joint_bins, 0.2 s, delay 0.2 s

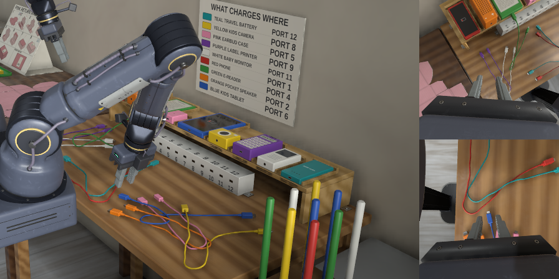R joints 32 43 37 129 -55 28 -45, 335 -108 56, -4 37 -93, 100 9 0, 30. L joints 15 14 -21 88 9 61 -76, 450 438 262, 28 -20 -94, -58 -81 0, 30. Torso joints 539. Base. Camera -403 -1260 696, 62 70 -35, 76 -65 5

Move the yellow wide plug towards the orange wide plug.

156 114 138 119 147 135 116 68 128 128 128 128 128 128 128 71 128 128 128 128
